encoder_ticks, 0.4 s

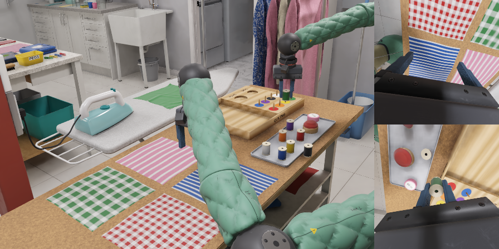R joints 137 44 -125 115 -60 77 -62, 665 -192 133, 0 0 -100, 87 49 0, 29. L joints 107 71 -81 112 105 -110 -50, 640 450 182, 0 0 -100, 100 -5 0, 110. Torso joints 445. Base. Camera 52 1203 706, 58 -70 -42, -79 -62 -5
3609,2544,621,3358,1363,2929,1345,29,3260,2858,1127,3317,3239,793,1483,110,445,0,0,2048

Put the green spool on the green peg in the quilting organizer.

3583,2628,638,3325,1314,2995,1273,23,3260,2859,1128,3317,3239,792,1483,110,445,0,0,2048
